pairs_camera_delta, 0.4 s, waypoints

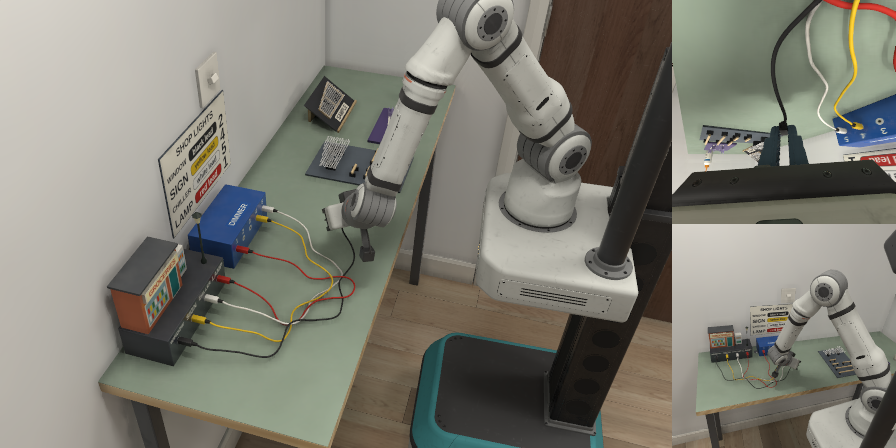R 9 -12 1426, -27 10 96, -93 22 -28, 10. Camera 971, 1 -77 -64

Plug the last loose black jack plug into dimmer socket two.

position x=-77 y=+21 z=-25 rotation rx=+0.2 ry=-20.1 rz=-16.3 grip=-10
